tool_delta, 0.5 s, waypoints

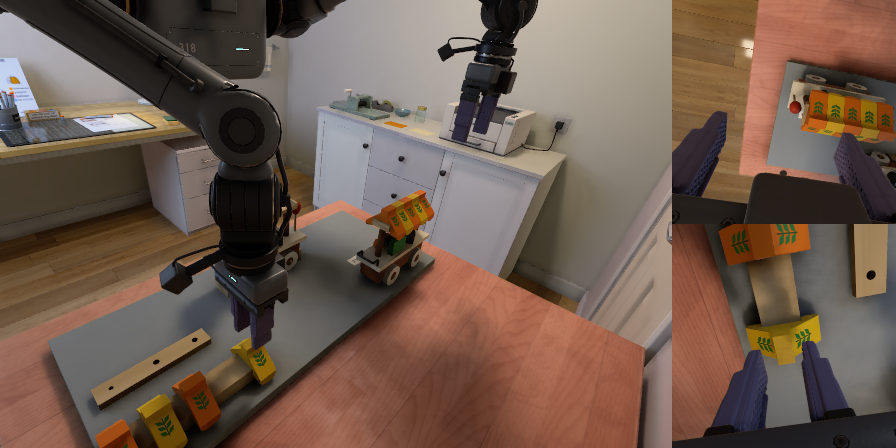R -84 385 337, 0 100 0, -74 0 67, 32. L 286 155 672, 0 100 0, -67 0 -74, 94. Base. Camera 486, 5 51 86, 100 -9 0

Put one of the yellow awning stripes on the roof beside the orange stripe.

R500500525501500501500 L500500500 B500500500
